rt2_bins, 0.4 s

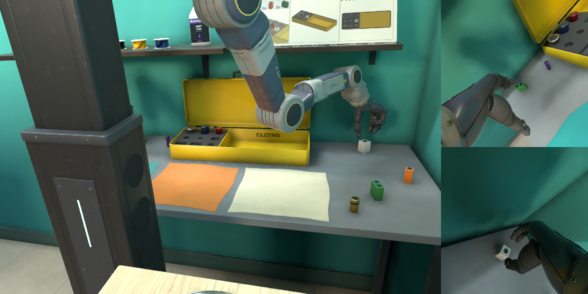R 554 -552 75, 4 -5 -100, 64 -77 6, 45, tips 15 17 124, 24 77 126, 6 77 125, -10 40 66, -22 39 59. L 448 313 117, 0 0 -100, -96 27 0, 96, tips 15 12 123, 21 -106 124, 4 -106 125, -13 -107 122, -28 -104 102. Base. Camera -551 -370 480, 88 27 -39, 26 -96 -6

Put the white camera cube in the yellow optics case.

0 130 128 113 128 129 121 138 128 129 128 128 127 128 129 128 128 128 128 128 128 128 128 128 128 128 128 128 128 0 128 128 128 128 128 128 128 128 128 128 128 128 128 128 128 128 128 128
